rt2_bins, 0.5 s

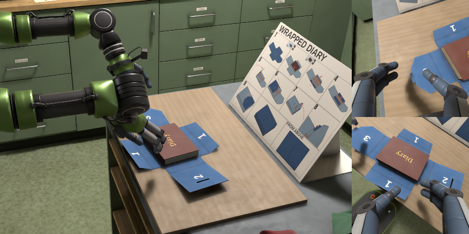R 435 -102 91, 49 24 -84, 68 -71 19, 40, tips 0 -29 145, 12 28 146, -12 28 146. L 483 161 86, 55 2 -83, -23 -96 -17, 50, tips 0 34 145, 12 -33 146, -12 -33 146. Base. Camera 214 -1104 799, 24 82 -52, 96 -26 3

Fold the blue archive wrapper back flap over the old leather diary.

0 102 116 118 122 123 65 170 128 128 128 128 128 128 128 128 128 153 66 128 128 128 128 154 128 128 128 128 128 128 128 128 128 128 128 128
